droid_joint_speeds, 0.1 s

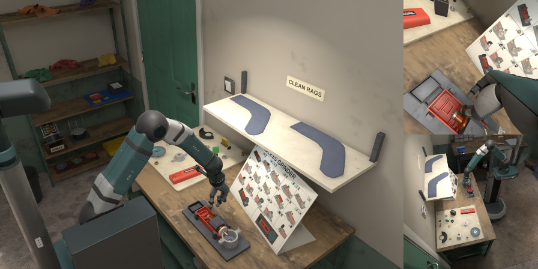R joints 88 36 108 23 1, 92 -488 93, -1 40 -92, 2 -92 -40, 11, tips 16 29 124, 16 65 126, 6 43 74. Torso joints 697. Base. Camera -780 152 1139, 70 -47 -54, -57 -82 -2

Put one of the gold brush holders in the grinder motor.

[0.06, 0.03, -0.02, -0.01, 0.00, 0.89, 0.000, 0.000, 0.000, 0.000, 0.000, 0.000, 0.000, 0.000, 0.000, 0.000, 0.000, 0.000, 0.00]
